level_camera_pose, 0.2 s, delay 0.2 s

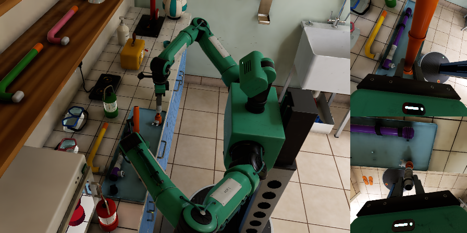R -32 974 1140, -1 100 -1, -11 1 99, 27. L -114 952 799, -3 81 58, 100 1 3, 22. Camera 2022, 3 69 73, 100 -5 0
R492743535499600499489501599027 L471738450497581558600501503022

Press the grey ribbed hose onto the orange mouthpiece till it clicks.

R492744535499600499489501599000 L471726441492553584600501509000
